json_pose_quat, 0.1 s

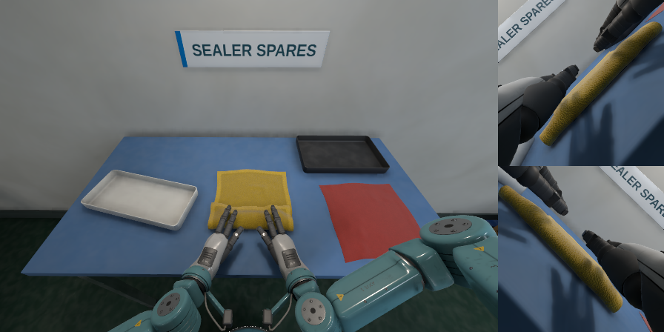R 370 -75 792, 46 8 -88, 87 16 47, 30, tips 57 104 74, 27 144 97, 4 154 102. L 372 70 793, 46 -11 -88, -86 21 -47, 29, tips 56 -104 74, 27 -143 97, 5 -153 102. Base. Head 0 46. Camera 155 0 1347, 70 0 -72, 0 -100 0
{"right": {"position": [0.370, -0.075, 0.792], "rotation": [0.157, 0.621, 0.745, 0.185], "gripper": 0.030, "thumb": [0.057, 0.104, 0.074], "index": [0.027, 0.144, 0.097], "middle": [0.004, 0.154, 0.102]}, "left": {"position": [0.372, 0.070, 0.793], "rotation": [0.150, -0.598, 0.764, -0.191], "gripper": 0.029, "thumb": [0.056, -0.104, 0.074], "index": [0.027, -0.143, 0.097], "middle": [0.005, -0.153, 0.102]}, "base": [0.000, 0.000, 0.000], "head": [0.001, 0.802]}

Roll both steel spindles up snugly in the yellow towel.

{"right": {"position": [0.366, -0.075, 0.771], "rotation": [0.156, 0.621, 0.745, 0.186]}, "left": {"position": [0.367, 0.070, 0.772], "rotation": [0.149, -0.598, 0.764, -0.191], "thumb": [0.056, -0.104, 0.073], "index": [0.027, -0.143, 0.098], "middle": [0.004, -0.153, 0.102]}, "head": [0.003, 0.802]}
